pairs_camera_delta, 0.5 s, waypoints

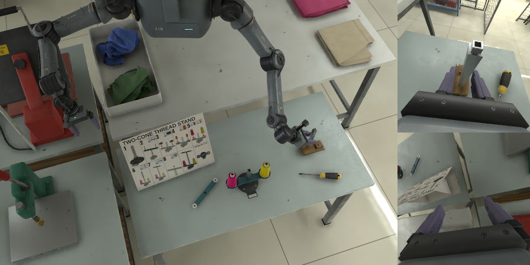R -506 -14 1837, 31 63 71, -94 32 13, 94. L 558 28 2013, 78 9 62, 29 82 -48, 38. Base. Camera 1899, -4 -50 -86

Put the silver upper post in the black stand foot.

R: position x=+0 y=+0 z=-1 | L: position x=+0 y=+0 z=+0 rotation rx=-0.4 ry=+0.3 rz=+0.7 grip=-38 | base forward=+0 left=+0 turn_left=+0.0
